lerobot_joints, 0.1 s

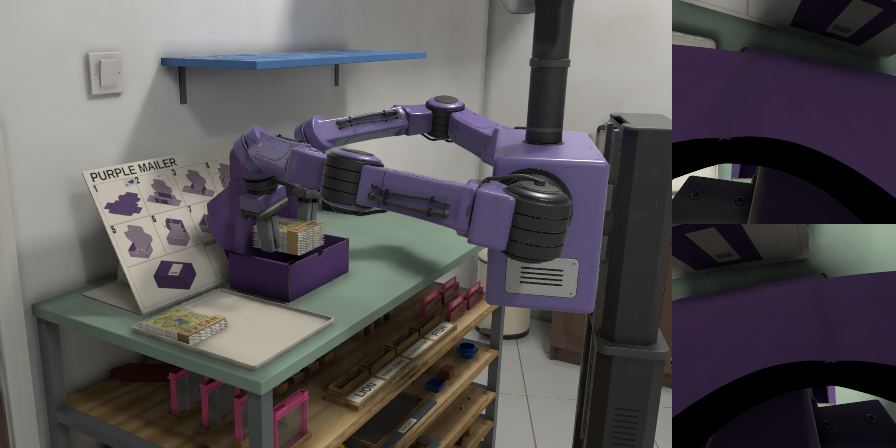R joints 111 53 69 98 -47 -89 87, 537 -218 100, 7 18 -98, -32 -93 -19, 9. L joints 97 -10 81 40 -37 -102 60, 579 -96 99, -7 -16 -98, -32 -93 18, 8. Torso joints 656. Base. Camera 116 1263 536, 22 -94 -27, -97 -23 0
{"right_j1.pos": 110.8, "right_j2.pos": 52.5, "right_j3.pos": 69.1, "right_j4.pos": 98.2, "right_j5.pos": -47.0, "right_j6.pos": -88.8, "right_j7.pos": 86.7, "right_grip.pos": 9, "left_j1.pos": 97.3, "left_j2.pos": -9.5, "left_j3.pos": 81.1, "left_j4.pos": 39.6, "left_j5.pos": -36.8, "left_j6.pos": -102.0, "left_j7.pos": 60.5, "left_grip.pos": 8, "t1.pos": 656.2, "forward.pos": 0.0, "left.pos": 0.0, "turn_left.pos": 0.0}

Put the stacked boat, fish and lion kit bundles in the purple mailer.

{"right_j1.pos": 110.8, "right_j2.pos": 52.5, "right_j3.pos": 69.2, "right_j4.pos": 98.1, "right_j5.pos": -47.0, "right_j6.pos": -88.5, "right_j7.pos": 86.7, "right_grip.pos": 11, "left_j1.pos": 97.2, "left_j2.pos": -9.5, "left_j3.pos": 81.2, "left_j4.pos": 40.0, "left_j5.pos": -37.1, "left_j6.pos": -101.3, "left_j7.pos": 60.3, "left_grip.pos": 10, "t1.pos": 656.2, "forward.pos": 0.0, "left.pos": 0.0, "turn_left.pos": 0.0}
